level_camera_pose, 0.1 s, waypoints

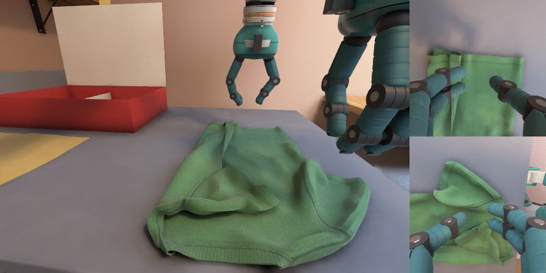R 146 62 171, 0 100 -1, -14 -1 -99, 26, tips 0 -22 145, 12 21 146, -12 21 147. L 106 74 432, 2 99 17, 99 0 -14, 30, tips 0 24 146, 12 -23 147, -12 -23 147. Base. Head 8 22. Camera 965, 0 37 93, 100 0 0
R537515293500600499486499401026t500500500i500500500m500500500 L527518358502599517599500486030t500500500i500500500m500500500 B500500500 E500500

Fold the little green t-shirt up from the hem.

R536516293499600500486500401026 L527519358t500499501 B502498500 E502499
